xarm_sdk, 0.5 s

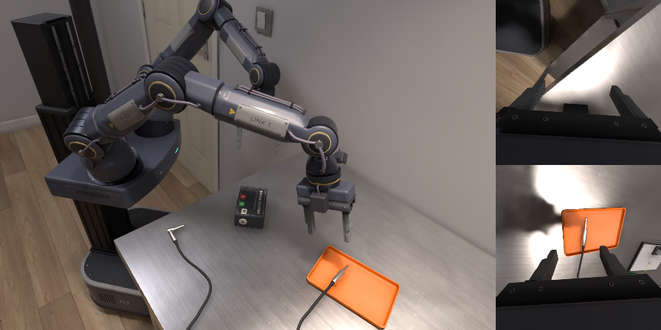R 702 -342 118, 27 -20 -94, 88 -35 33, 70. L 494 -19 105, 1 -14 -99, 100 7 0, 110. Camera 574 -810 616, -11 80 -60, 98 18 6
right.set_servo_cartesian([701.5, -341.8, 117.7, 160.7, 4.5, 66.7])
right.set_gripper_position(542)
left.set_servo_cartesian([493.9, -19.3, 104.7, 179.8, 8.0, 93.9])
left.set_gripper_position(847)

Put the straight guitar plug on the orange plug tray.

finish()
